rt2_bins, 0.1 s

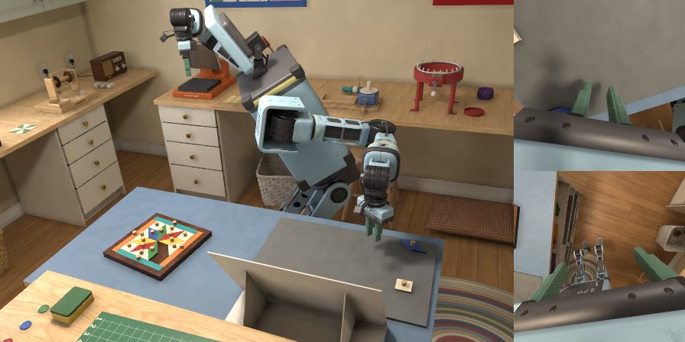R 390 -185 448, 0 0 -100, 0 -100 0, 110. L -148 579 70, 1 0 -100, 40 -92 0, 26. Base. Camera 279 1712 971, -6 -87 -48, -99 11 -8

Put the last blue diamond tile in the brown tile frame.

0 128 128 128 128 128 128 0 109 130 128 128 128 128 194 128 128 128
